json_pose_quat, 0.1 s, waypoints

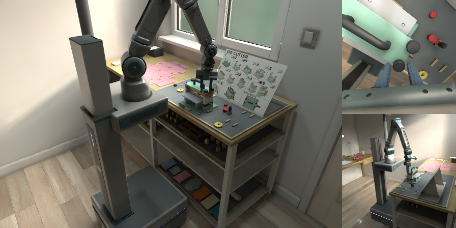R 401 -162 154, -1 -1 -100, 61 -79 0, 34. Base. Camera -490 -985 738, 53 67 -52, 78 -63 -2
{"arm": {"position": [0.401, -0.162, 0.154], "rotation": [0.002, 0.946, 0.323, -0.008], "gripper": 0.034}, "base": [0.000, 0.000, 0.000]}

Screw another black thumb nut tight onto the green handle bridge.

{"arm": {"position": [0.401, -0.163, 0.154], "rotation": [0.001, 0.885, 0.466, -0.009]}}
